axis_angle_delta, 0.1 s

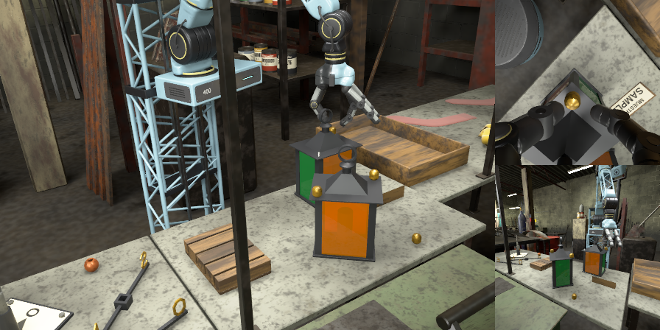R 597 79 1003, 1 0 -100, 91 41 1, 31, tips 0 -28 176, 30 120 161, 0 26 178, -30 125 157. Base. Camera 1318 -1059 1486, -63 65 -42, 74 67 -6

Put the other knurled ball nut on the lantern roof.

position: 3.6 0.6 1.6; rotation: 0.03 -0.93 0.36 4.2; gripper: 3.1; thumb: 0.0 0.0 0.0; index: 0.0 0.5 -0.5; middle: 0.0 0.0 0.0; ring: 0.0 -0.1 0.0
base: 0.0 0.0 0.0
